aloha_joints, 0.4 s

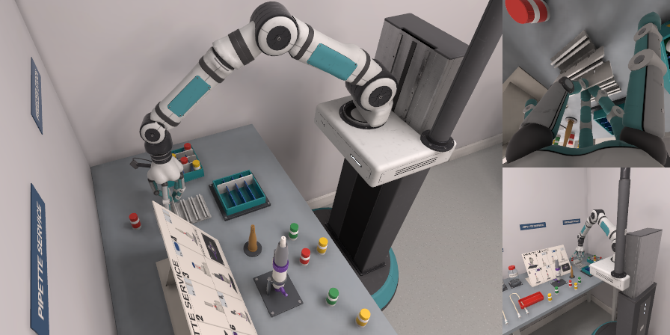R joints 11 51 82 12 49 161, 674 -76 77, 0 16 -99, -100 -1 0, 2, tips 0 -7 146, 101 -33 139, 6 7 148, -6 7 148, -100 -32 140. Torso joints 712. Base. Camera 730 696 947, -27 -65 -71, -92 39 0
[0.188, 0.885, 1.430, 0.206, 0.861, 2.810, 0.01, 0.000, -0.007, 0.146, 0.101, -0.033, 0.139, 0.006, 0.007, 0.148, -0.006, 0.007, 0.148, -0.100, -0.032, 0.140, 0.712, 0.000, 0.000, 0.000]

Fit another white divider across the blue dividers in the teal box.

[0.134, 0.622, 1.772, 0.026, 0.544, 2.782, 0.00, 0.000, 0.001, 0.141, 0.100, -0.032, 0.140, -0.001, -0.001, 0.142, 0.001, 0.000, 0.142, -0.095, -0.031, 0.142, 0.712, 0.000, 0.000, 0.000]
